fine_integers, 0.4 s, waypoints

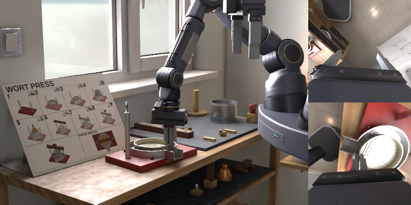R 472 -116 52, 1 0 -100, 90 -44 0, 3. L 393 423 406, 0 0 -100, 0 100 0, 110. Base. Camera 708 1430 490, -12 -98 -18, -99 12 -1
47237,-11560,5226,26607,16676,90,331,39318,42304,40563,0,-31393,25,11000,0,0,0

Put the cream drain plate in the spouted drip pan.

47198,-11567,5264,26602,16680,66,1331,39284,42292,40603,0,-31407,13,11000,5,6,2
